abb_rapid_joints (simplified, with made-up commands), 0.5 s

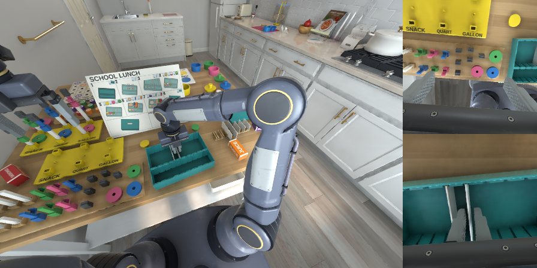R joints -28 29 6 98 -22 67 40, 410 -30 40, 0 -1 -100, 9 -100 1, 13. L joints -18 9 -5 61 -20 113 5, 401 274 297, 0 0 -100, 0 -100 0, 110. Torso joints 392. Base. Head -19 49. Camera 46 -24 543, 62 -21 -75, -32 -95 0
T_ROB_R: MoveAbsJ [-28.1,29.0,6.0,97.6,-21.5,66.8,39.6], v10, fine, tool0;
T_ROB_R: g_MoveTo 12.8;
T_ROB_L: MoveAbsJ [-17.9,9.4,-5.4,61.4,-20.3,112.5,5.3], v10, fine, tool0;
T_ROB_L: g_MoveTo 110.0;
Set_torso [392.0];
Set_base [0.0,0.0,0.0];
Set_head [-18.5,48.7];

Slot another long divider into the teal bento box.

T_ROB_R: MoveAbsJ [-27.3,25.2,6.3,94.5,-20.3,73.0,36.5], v100, fine, tool0;
T_ROB_R: g_MoveTo 19.8;
Set_base [0.1,-0.1,0.0];
